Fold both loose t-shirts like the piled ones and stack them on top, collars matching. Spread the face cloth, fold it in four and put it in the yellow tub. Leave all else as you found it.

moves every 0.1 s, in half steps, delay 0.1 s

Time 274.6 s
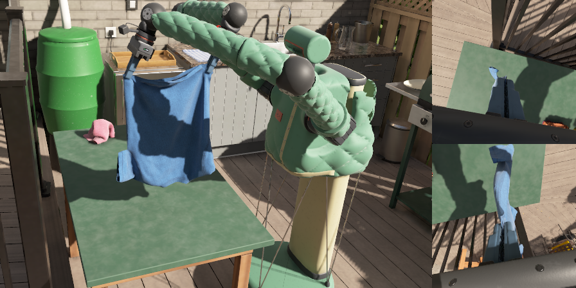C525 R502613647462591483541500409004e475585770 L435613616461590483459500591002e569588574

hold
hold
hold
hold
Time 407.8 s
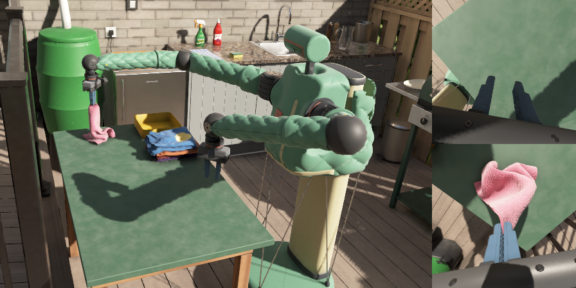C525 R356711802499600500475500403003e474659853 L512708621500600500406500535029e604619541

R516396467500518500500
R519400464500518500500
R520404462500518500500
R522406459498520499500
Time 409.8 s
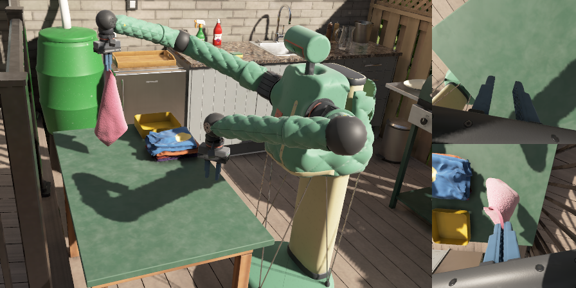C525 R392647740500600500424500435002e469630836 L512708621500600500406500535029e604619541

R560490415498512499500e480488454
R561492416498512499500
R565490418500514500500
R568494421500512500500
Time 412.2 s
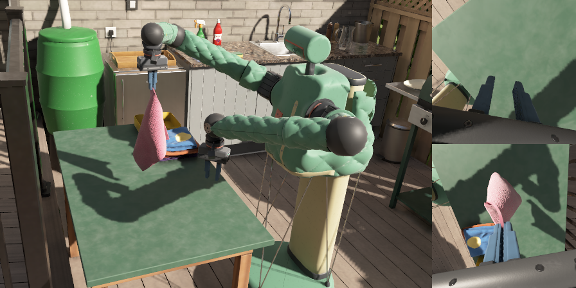C525 R448645683500600500409500458002e462616806 L513708621500600500406500535029e604619541

R501498506
hold
hold
hold
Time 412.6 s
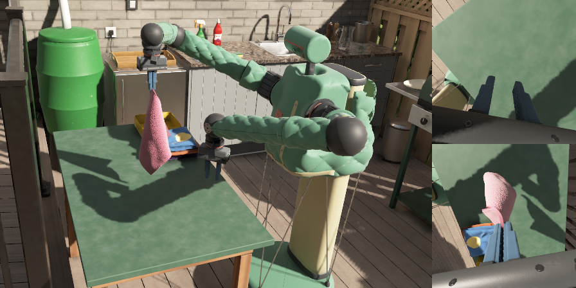C525 R447645683500600500409500458002e462617806 L512708621500600500406500535029e604619541

hold
hold
hold
hold
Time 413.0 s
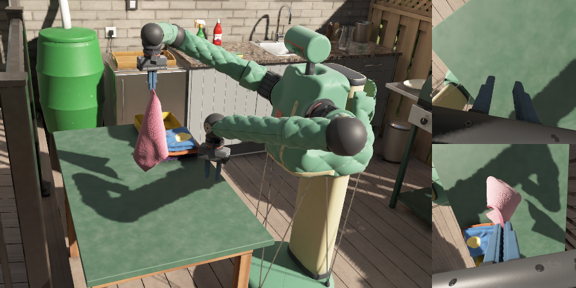C525 R447645683500600500409500458002e462617806 L512708621500600500406500535029e604619541

hold
hold
hold
hold
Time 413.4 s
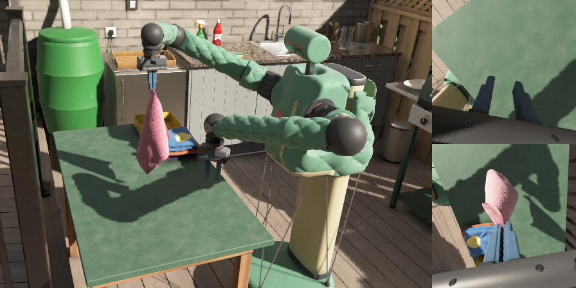C525 R447645683500600500409500458002e462617806 L512708621500600500406500535029e604619541

hold
hold
hold
hold
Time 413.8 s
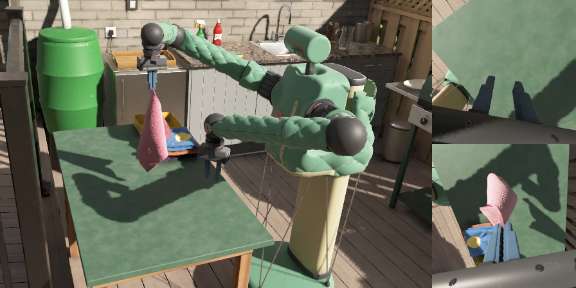C525 R447645683500600500409500458002e462617806 L512708621500600500406500535029e604619541

hold
hold
hold
hold
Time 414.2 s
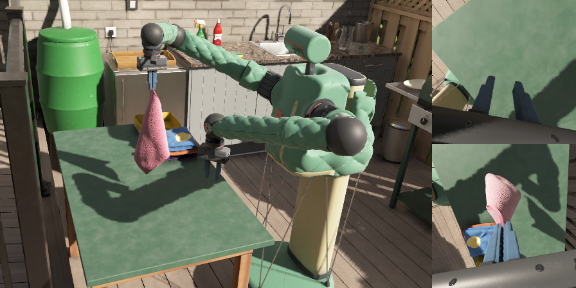C525 R447645683500600500409500458002e462617806 L512708621500600500406500535029e604619541

hold
hold
hold
hold
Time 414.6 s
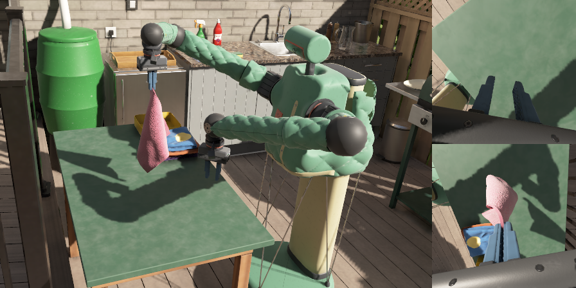C525 R447645683500600500409500458002e462617806 L512708621500600500406500535029e604619541

hold
hold
hold
hold
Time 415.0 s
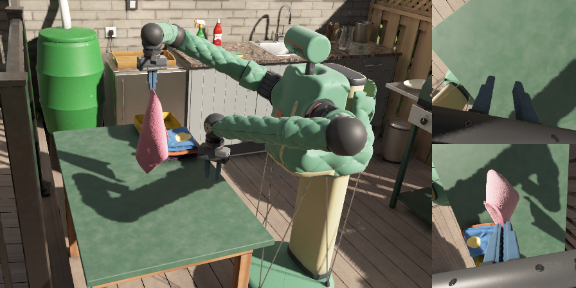C525 R447645683500600500409500458002e462617806 L512708621500600500406500535029e604619541

hold
hold
hold
hold
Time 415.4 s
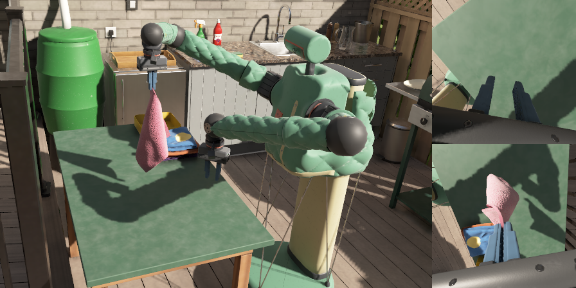C525 R447645683500600500409500458002e462617806 L512708621500600500406500535029e604619541

hold
hold
hold
hold
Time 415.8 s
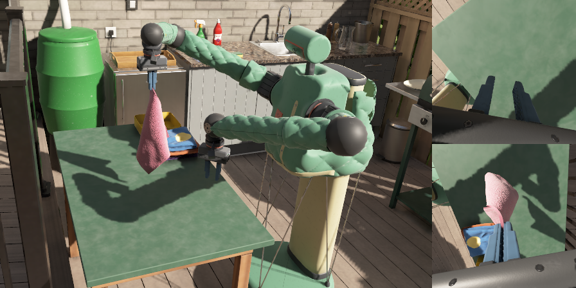C525 R447645683500600500409500458002e462617806 L512708621500600500406500535029e604619541

hold
hold
hold
hold
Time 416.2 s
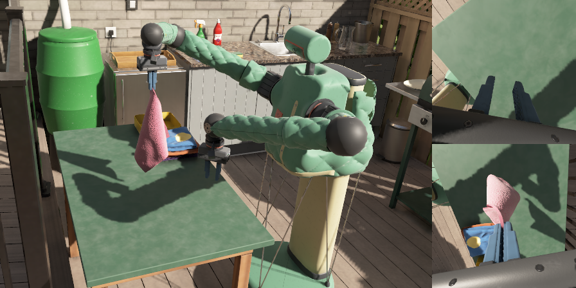C525 R447645683500600500409500458002e462617806 L512708621500600500406500535029e604619541

hold
hold
hold
hold
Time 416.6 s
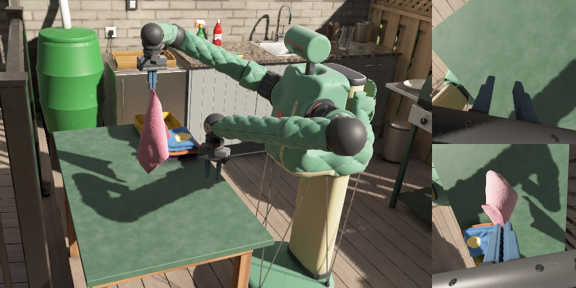C525 R447645683500600500409500458002e462617806 L512708621500600500406500535029e604619541

hold
hold
hold
hold
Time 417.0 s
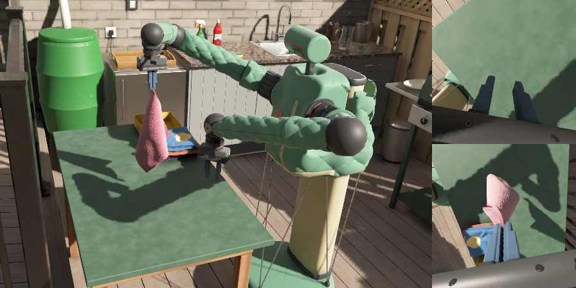C525 R447645683500600500409500458002e462617806 L512708621500600500406500535029e604619541

hold
hold
hold
hold
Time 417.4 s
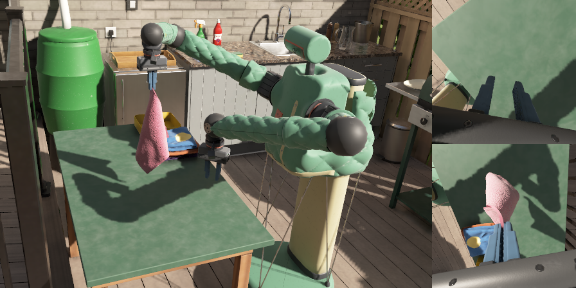C525 R447645683500600500409500458002e462617806 L512708621500600500406500535029e604619541

hold
hold
hold
hold
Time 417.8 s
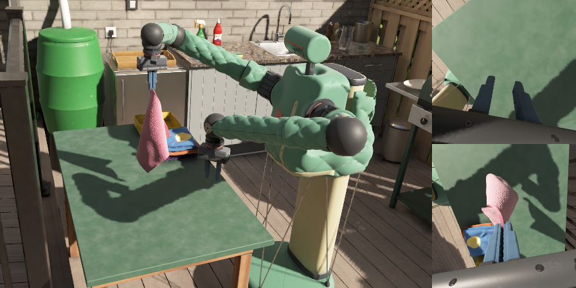C525 R447645683500600500409500458002e462617806 L512708621500600500406500535029e604619541

hold
hold
hold
hold
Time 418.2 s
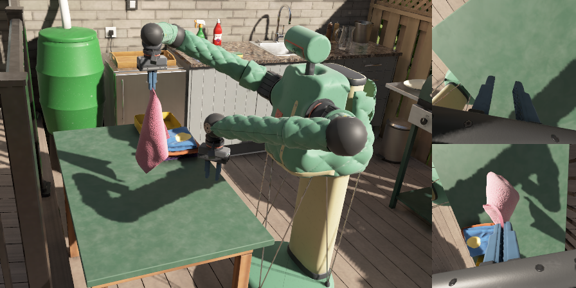C525 R447645683500600500409500458002e462617806 L512708621500600500406500535029e604619541

hold
hold
hold
hold
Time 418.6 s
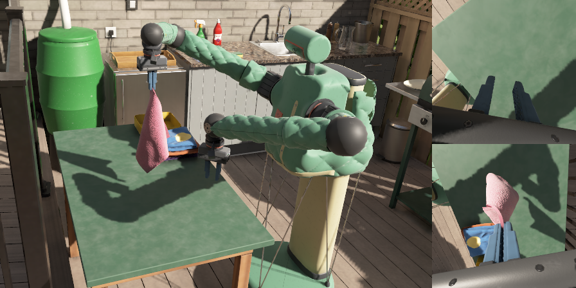C525 R447645683500600500409500458002e462617806 L512708621500600500406500535029e604619541

hold
hold
hold
hold
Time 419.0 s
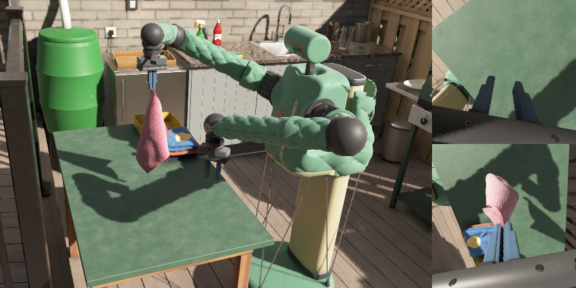C525 R447645683500600500409500458002e462617806 L512708621500600500406500535029e604619541

hold
hold
hold
hold
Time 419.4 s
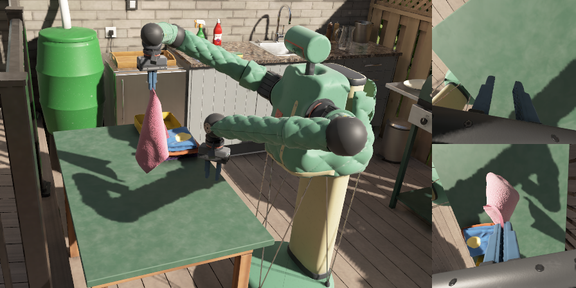C525 R447645683500600500409500458002e462617806 L512708621500600500406500535029e604619541

hold
hold
hold
hold
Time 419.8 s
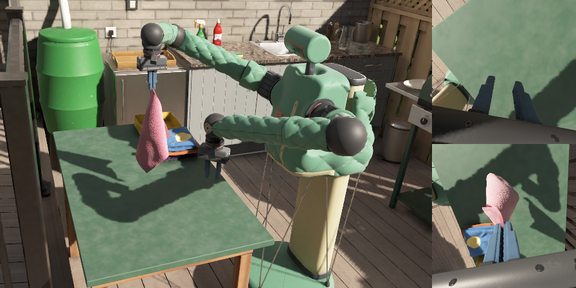C525 R447645683500600500409500458002e462617806 L512708621500600500406500535029e604619541

hold
hold
hold
hold
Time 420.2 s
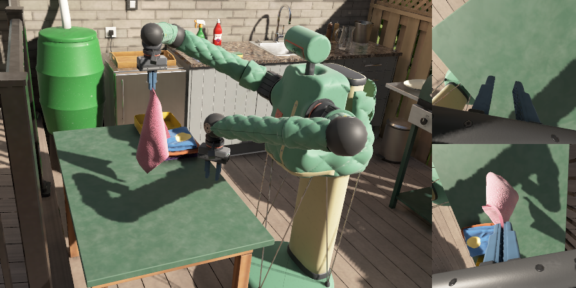C525 R447645683500600500409500458002e462617806 L512708621500600500406500535029e604619541

hold
hold
hold
hold
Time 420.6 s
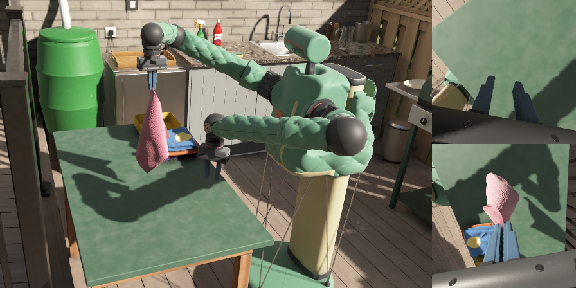C525 R447645683500600500409500458002e462617806 L512708621500600500406500535029e604619541

hold
hold
hold
R519494492499504502500 L500496484499498502500
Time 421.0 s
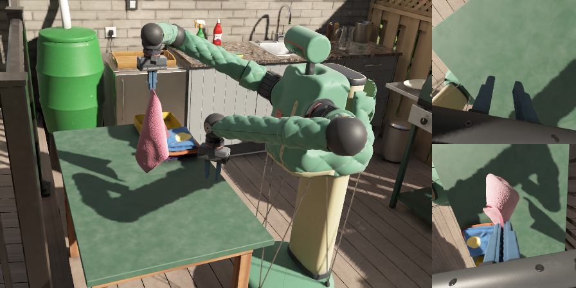C525 R447645683500600500409500458002e462617806 L512708621500600500406500535029e604619541

R536492483499506502500 L498496468499494502500
R555488472500506500500 L494494449500488500500
R566486468500508500500e497486465 L492494440500486500500
R569488465500508500500e500480462 L487496436500486500500
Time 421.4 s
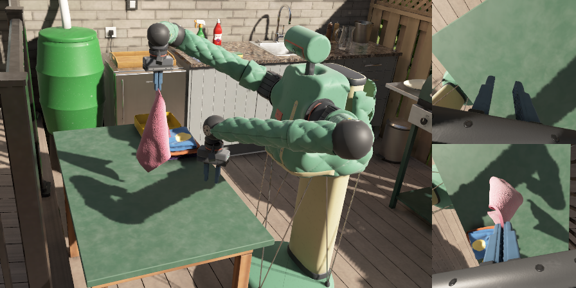C525 R455644679500600500408499461002e462615803 L511708613500600500405500530029e608621539

R569488465498508499500e499480459 L484496439499486502500
R567490467498510499500 L481496444499486502500
R567490467498510499500 L475494447500486500500
R566490465500508500500 L473496450498484499500e489502501
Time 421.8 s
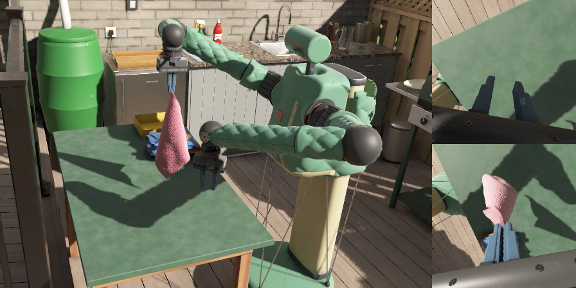C525 R469642671499600500405499467002e463609797 L508708600499600500402499520029e614623537

R568492462500508500500 L470496454498484499500e485498503
R567494464498510499500 L468496460499486502500e479500504
R568494462498510499500 L466496463499486502500e475506503
R567494464500508500500 L462496465499484502500e468504505
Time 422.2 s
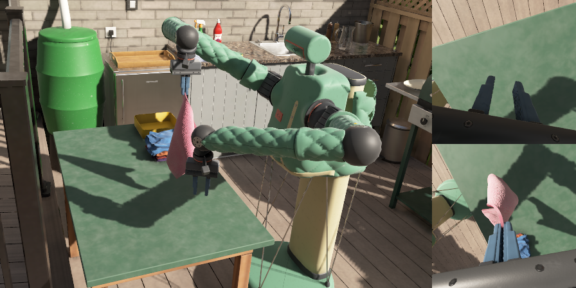C525 R483642663500600499404500473002e464605788 L502708590500600500400500510029e614624537

R568498462500508500500 L459498468500484500500e463500509
R565498462498508499500 L455498470500484500500
R565496462498510499500e508482442 L452498470499484502500
R564496461500508500500e509480441 L450498470499484502500
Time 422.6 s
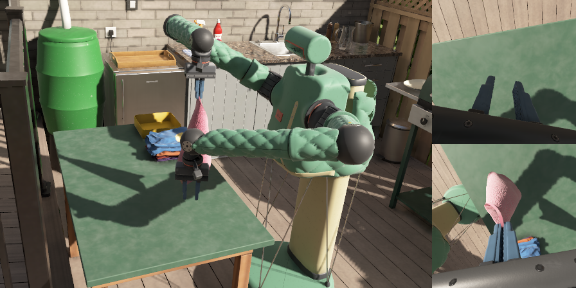C525 R497641655500600500402500478002e466600778 L493708583500600500400500498029e609623538

R565496460500508500500e511482437 L445500469499482502500
R565498460500508500500e512486436 L441504471500482500500
R565496460498510499500 L437502473500484500500
R560496463498508499500 L439500480499486502500
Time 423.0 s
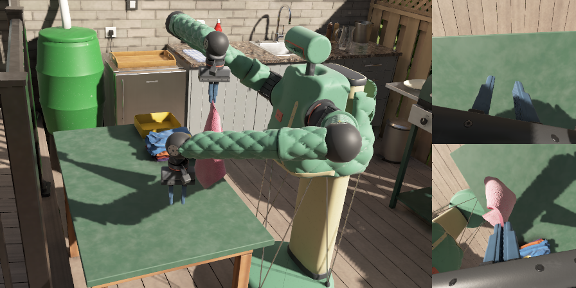C525 R510641646499600500401500484002e469594767 L481709576500600500401500486029e601623540

R553496468498508499500 L444502484499486502500
R543498475500506500500 L456500491499488502500e448504517
R532498482500504500500 L469498494500492500500
R518496494 L483496499
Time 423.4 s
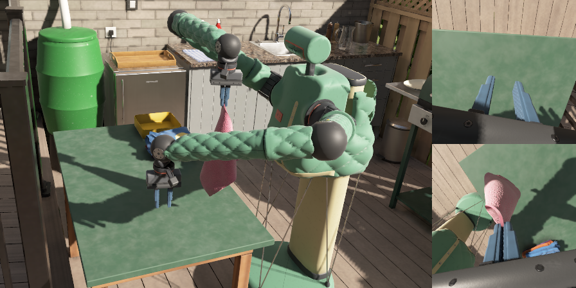C525 R520641639500600500401500489002e472591757 L470710572500600500403500477029e591623543

R507496501
L500496503499500502500
hold
hold
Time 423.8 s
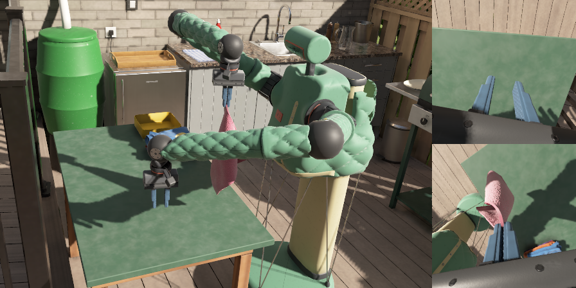C525 R521641639500600500401500489002e473590755 L469710572499600500403499476029e589623544

R492510507
R480524512
R468538518498500499500
R463544521
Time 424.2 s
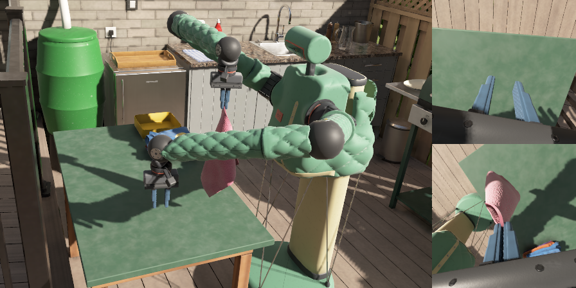C525 R518645640500600500401500489002e472592756 L469710572499600500403499476029e589623544

R459546523e473540522
R459546523498500499500e475538521
R457544522500502497500e474542523
R455544521500502497500e474546523
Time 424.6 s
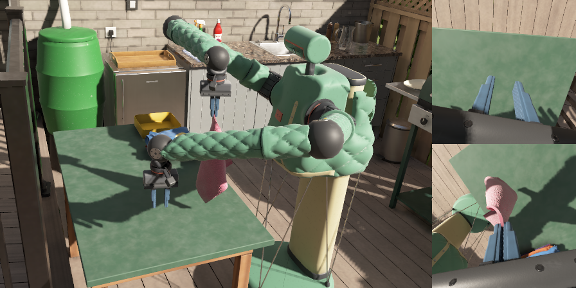C525 R509655644501600499401501489002e467598762 L469710572499600500403499476029e589623544

R455542521e477542523
R454544522498500499500
R454540522498500499500
R451542523498500496500
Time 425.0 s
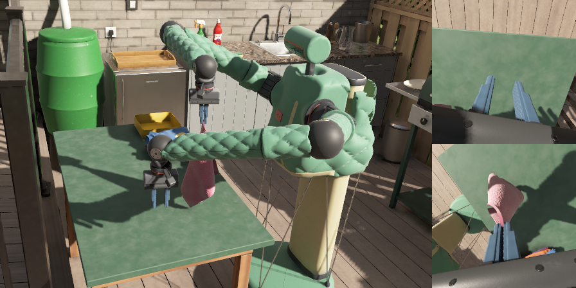C525 R500664647503600499401503489002e463605768 L469710572499600500403499476029e590623544

R453540521
R453540521
R454540522498500499500
R454542522
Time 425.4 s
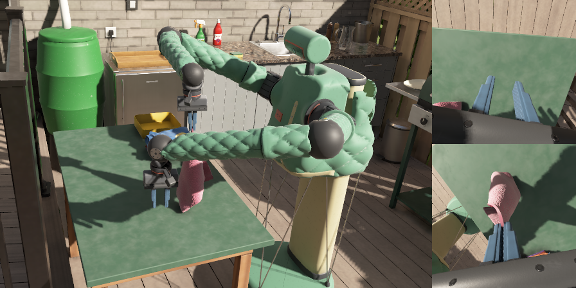C525 R489673651505600498401504489002e459613774 L469710572499600500403499476029e590623544

R453544524498500496500e485542522
R453542521
R453542521
R455544521500502497500
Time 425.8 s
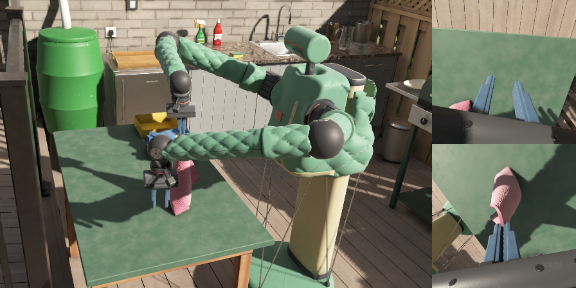C525 R479683655507600497401506489002e457620781 L469710572499600500403499476029e590623544

R454542522498502496500
R454542522
R454544522497500498500
R455542521
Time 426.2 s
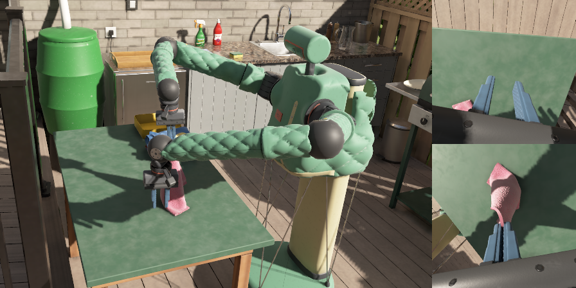C525 R470692659509600496401509490002e455628786 L469710572499600500403499476029e590623544

R455544521498500496500
R454544520e493536509
R453544521498500496500e494534508
R454540520
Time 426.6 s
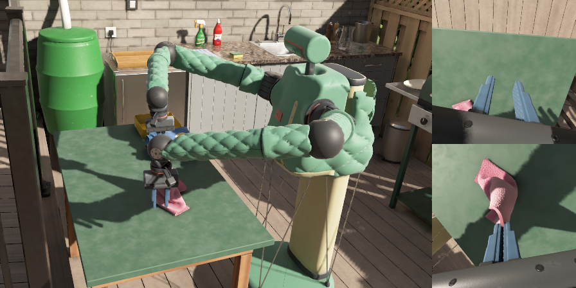C525 R460702662511599495401511489002e453635791 L469710572499600500403499476029e590623544

R457542522500500497500
R454544522498500496500
R454544522
R455544521498500496500
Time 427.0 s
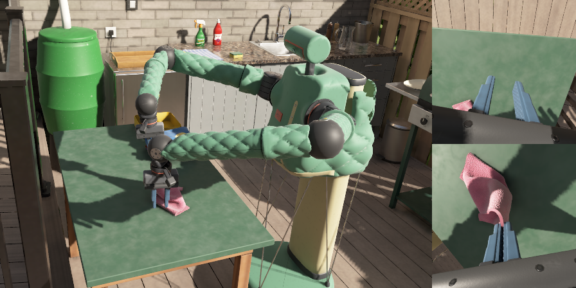C525 R450711666514599494402513489002e453641794 L469710572499600500403499476029e590623544

R455542521498500496500
R455542521498500496500
R453544521498502496500
R455544521498502496500
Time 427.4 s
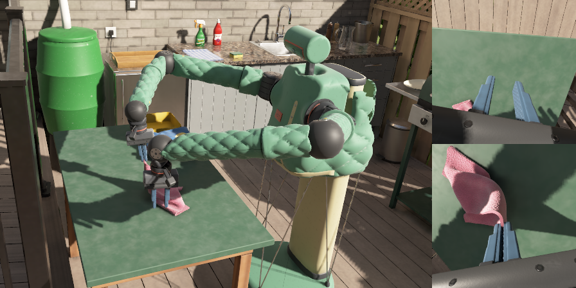C525 R441721670517598493402516489002e452648797 L469710572499600500403499476029e590623544

R454544522498500496500e495534491
R455542521498500496500e496528492
R454542520498500496500e496532489
R453544521498500496500
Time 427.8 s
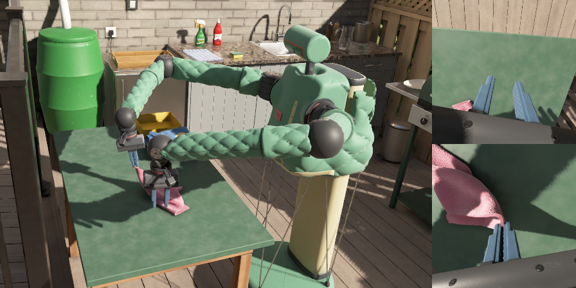C525 R431731673520598492402519489002e452653799 L469710572499600500403499476029e590623544

R454540520498500496500
R454542522497500495500
R454542522497500495500
R454542522498500493500
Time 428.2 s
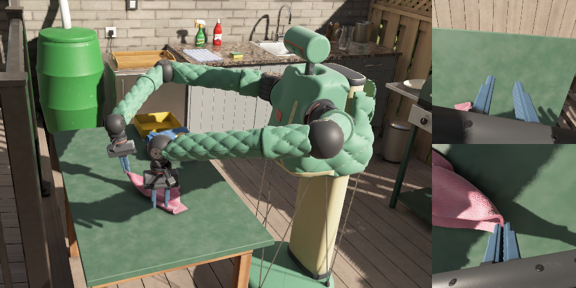C525 R421740677524597490403522488002e452659799 L469710572499600500403499476029e590623544

R457538519498500493500
R464534517
R470526515498500496500
R479516511
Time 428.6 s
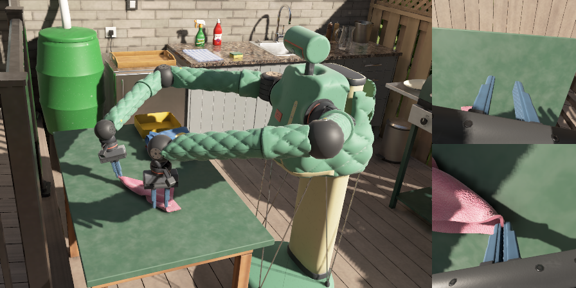C525 R412748680527596489404526488002e451666799 L469710572499600500403499476029e590623544

R489508507
hold
hold
hold
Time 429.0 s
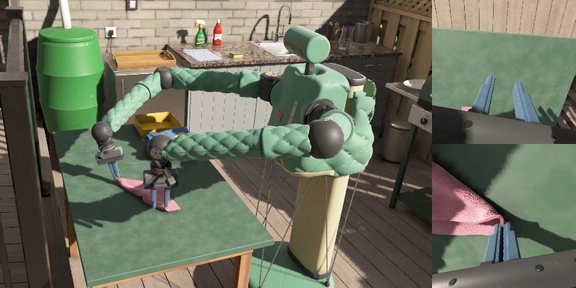C525 R410750681528595489405527488002e451668798 L469710572499600500403499476029e590623544

hold
hold
R502496501 L500498528500494500500
L500498558500488500500
L499500588500482500500
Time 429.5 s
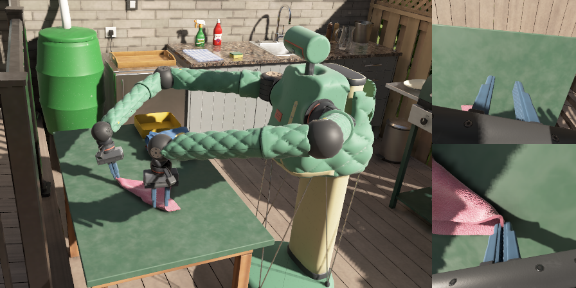C525 R410750681528595489404527488002e451668798 L468710575499600500404499473029e590623544

L501502602500478500500e444486529
L500506612500476500500e437484534
L500508612500476500500e435486538
L503510609501478498500e435492538
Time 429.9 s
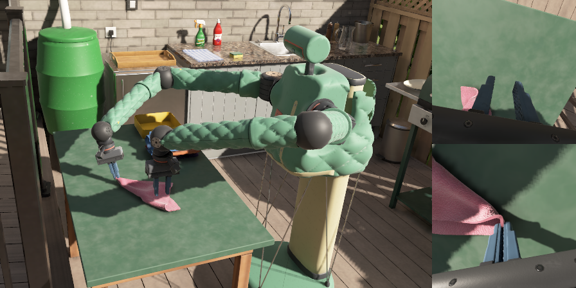C525 R410750681528595489404527488002e451667798 L468711596499600500409499459029e582619548

L502512611501476498500
L501512608500476500500
L503514609500476500500
L504514608502476501500e432494548
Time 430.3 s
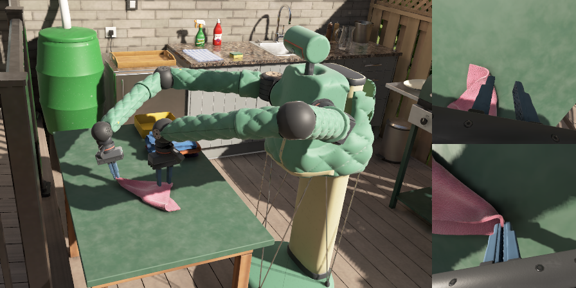C525 R410750681528595489405527488002e451667798 L467714618500600499417500444029e571615556

L507516610502474501500e431492552
L508518609500474500500e429498554
L512522611500472500500e427498560
L510524610500472500500
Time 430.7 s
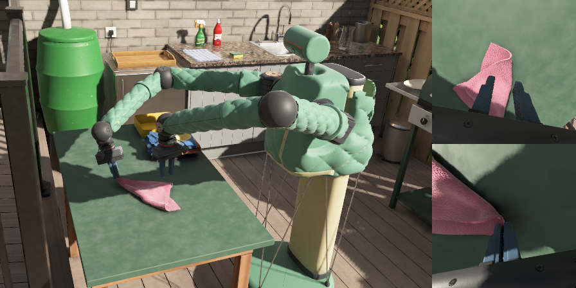C525 R410750682528595489405527488002e451667798 L468719641500600499429500430029e559612565

L510526607502472501500
L509532601502474501500
L509536599502474501500e428514568
L507540595500474500500e429516571
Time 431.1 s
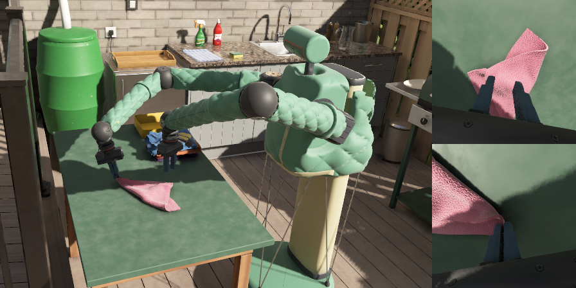C525 R409750682528595489405527488002e451667798 L469725663500600500444500417029e546610578

L505544588500474500500e433524569
L503554577500478500500e436532564
L502556562502482501500
L503550548502486501500
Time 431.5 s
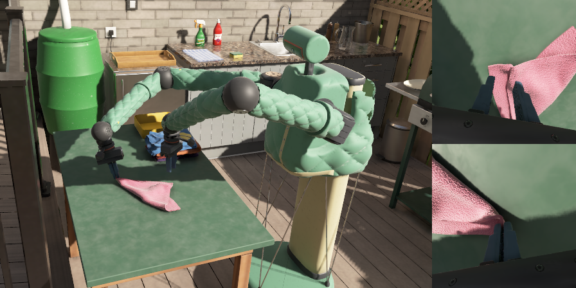C525 R409750682528595489405527488002e451668798 L469736680500600499459499409029e533612592

L502538532502490501500
L502520517
L502504504500498500500
L501496498
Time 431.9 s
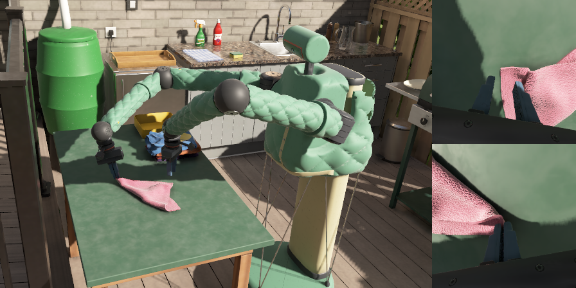C525 R410750682528595489405527488002e451667798 L469743686500600500464500407029e527616599

hold
hold
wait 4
L501512498500498500497
L500530500502494501497
